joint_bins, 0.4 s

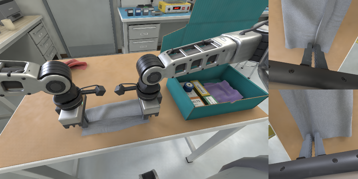R joints 92 43 -103 127 85 -80 1, 327 -131 14, -1 0 -100, 99 -12 -1, 8. L joints 100 31 -111 116 91 -72 -13, 360 87 15, 0 0 -100, -99 12 0, 8. Torso joints 318. Base. Head -17 46. Camera 116 -24 392, 67 -21 -72, -30 -96 0

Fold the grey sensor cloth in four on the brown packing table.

128 127 127 132 127 127 133 44 128 129 128 133 126 129 133 44 128 128 128 128 128 128
